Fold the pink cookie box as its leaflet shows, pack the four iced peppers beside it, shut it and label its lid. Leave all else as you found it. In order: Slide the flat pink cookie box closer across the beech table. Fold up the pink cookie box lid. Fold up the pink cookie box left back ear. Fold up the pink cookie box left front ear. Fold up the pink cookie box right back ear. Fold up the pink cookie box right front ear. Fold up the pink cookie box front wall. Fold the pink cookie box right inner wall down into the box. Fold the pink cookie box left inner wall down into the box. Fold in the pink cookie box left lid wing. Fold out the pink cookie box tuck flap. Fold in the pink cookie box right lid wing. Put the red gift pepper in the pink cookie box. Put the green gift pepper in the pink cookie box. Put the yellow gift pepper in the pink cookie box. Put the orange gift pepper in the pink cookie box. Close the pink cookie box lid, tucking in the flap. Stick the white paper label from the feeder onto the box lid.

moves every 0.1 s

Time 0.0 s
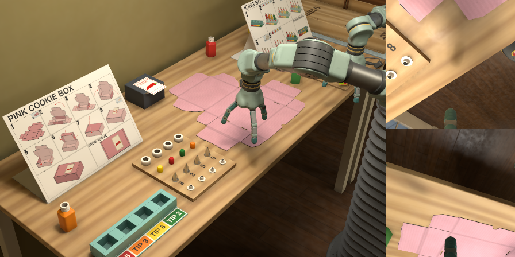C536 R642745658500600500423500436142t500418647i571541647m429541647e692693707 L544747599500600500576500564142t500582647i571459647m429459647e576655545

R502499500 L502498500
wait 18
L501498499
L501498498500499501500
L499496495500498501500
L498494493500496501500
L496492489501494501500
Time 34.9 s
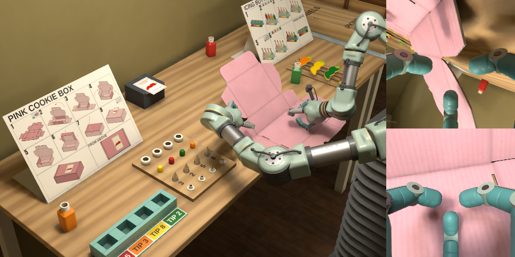C536 R595770648448558562585541533022t500481633i517509632m484509633e646677645 L540761625543556571434573482044t500530632i526485633m474485632e558730527

hold
L502504496498496507500
Rm483507504 L503509492496493514500
L504513488495490519500
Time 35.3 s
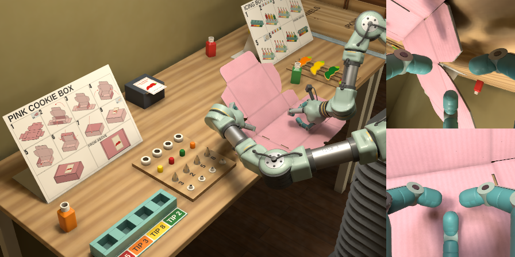C536 R595770648448559562585541533022t500481633i517509632m484509633e646677645 L540764624534561571429566477044t500530632i526485633m474485632e558730523

L504514488495489520500
L507512494498492517500
L510509502501496513500
L515505512506502507500
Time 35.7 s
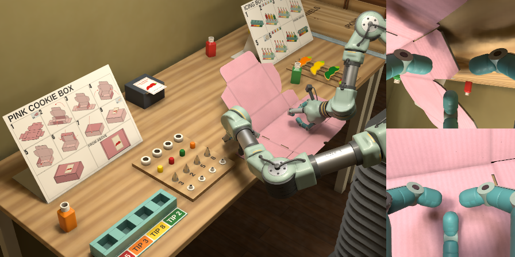C536 R595770648448558562585541533022t500481633i517509632m484509633e646677645 L542768622516568572420551469044t500530632i526485633m474485632e559730515

L519501519508506502500
L524494518502503499500
L528487513493496498500
L531480508486490499500
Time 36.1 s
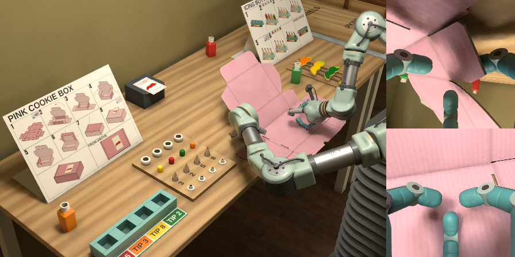C536 R595770648448558562585541533022t500481633i517509632m484509633e646677645 L548767627518566573419552473044t500530632i526485633m474485632e559732517

L533478506483487500500
L532480511481486501500
L530484518481486502500t500499500
L525490526481487503500
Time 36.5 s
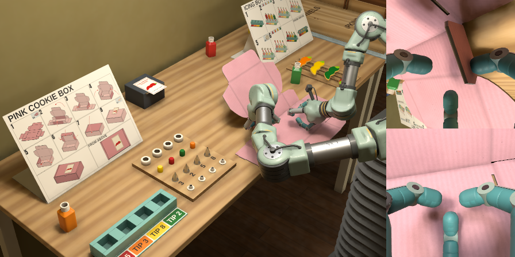C536 R595770648448558562585541533022t500481633i517509632m484509633e646677645 L559761631506581558426542448045t500531633i526485633m474485632e556725525

L521497531482489503500
L516505534484490503500
L511512534485491504500t500498500
L508520530486492505500
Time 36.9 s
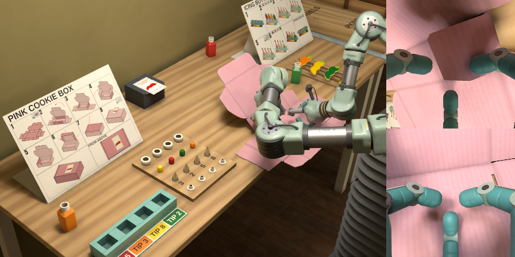C536 R595770648448558562585541533022t500481633i517509632m484509633e646677645 L564764641497591542431529433044t500530633i526485633m474485632e557720545

L505523525487493505500
L504518516491495504500
L502508507496498502500
L500490491504502499500
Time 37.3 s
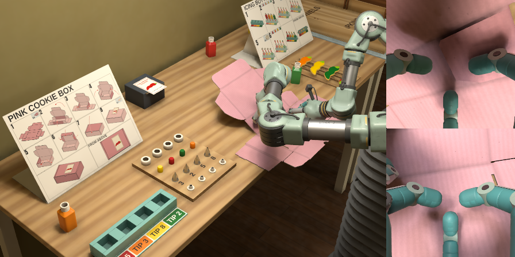C536 R595770648448558562585541533022t500481633i517509632m484509633e646677645 L564769646491594533434519428043t500529633i526485633m474485632e560719557

Rm483507505 L498475478511506496500
L495469464515509495500
L494470456516509495500
L496472451514509496500t500501500
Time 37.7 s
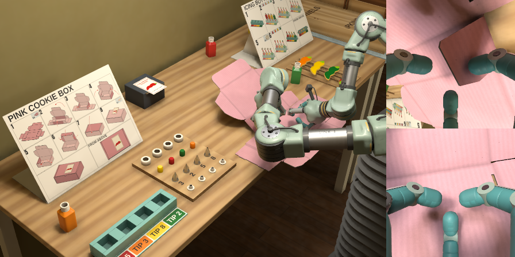C536 R595770648448558562585541533022t500481633i517509632m484509633e646677645 L563760635500588548429534438043t500529633i526485633m474485632e556720541

L499474450512508496500
L504482453507507491500
L508491456502507485500
L512499459498508480500
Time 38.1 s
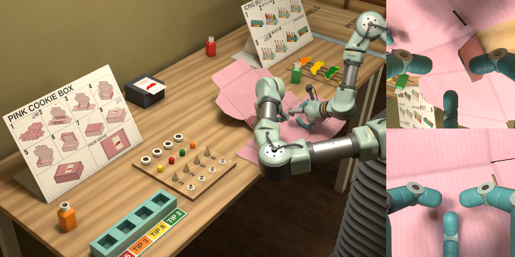C536 R595770648448558562585541533022t500481633i517509632m484509633e646677645 L565755620514583554429546447044t500530633i526485633m474485632e555720521

L513501460496509478500
L513502461496509477500
L513502461496509477500
L513503460496509477500
